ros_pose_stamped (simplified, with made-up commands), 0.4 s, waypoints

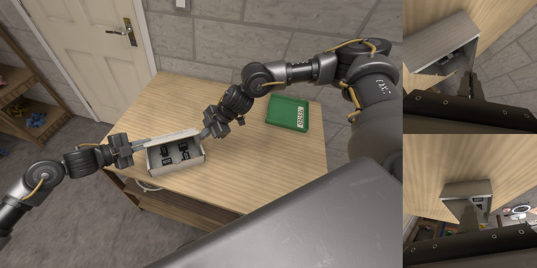R 490 -199 114, 19 48 -85, -98 8 -17, 0. L 535 -6 128, 26 -89 -39, 68 -11 72, 5. Base. Head -24 53. Camera 118 -30 666, 55 -25 -80, -41 -91 0
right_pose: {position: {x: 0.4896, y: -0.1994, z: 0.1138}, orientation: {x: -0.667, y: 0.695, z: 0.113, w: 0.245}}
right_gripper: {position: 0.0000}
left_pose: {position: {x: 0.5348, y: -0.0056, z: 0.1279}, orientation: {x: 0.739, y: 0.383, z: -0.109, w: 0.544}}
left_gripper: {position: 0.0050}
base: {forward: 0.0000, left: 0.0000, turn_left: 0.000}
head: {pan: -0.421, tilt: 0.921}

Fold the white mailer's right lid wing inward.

right_pose: {position: {x: 0.4918, y: -0.2050, z: 0.1242}, orientation: {x: -0.669, y: 0.695, z: 0.108, w: 0.243}}
right_gripper: {position: 0.0009}
left_pose: {position: {x: 0.5336, y: -0.0081, z: 0.1252}, orientation: {x: 0.740, y: 0.382, z: -0.114, w: 0.542}}
left_gripper: {position: 0.0000}
